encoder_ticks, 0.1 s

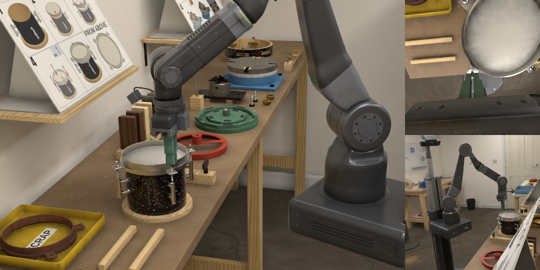R joints -48 30 97 0 53 26, 395 275 1009, 0 0 -100, 38 -93 0, 4. Torso joints 509. Base. Camera -594 1350 1618, 60 -72 -36, -78 -63 -3
1502,2385,3152,2049,2656,2342,4,509,0,0,2048

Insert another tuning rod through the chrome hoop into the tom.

1503,2392,3155,2049,2647,2342,0,509,0,0,2048
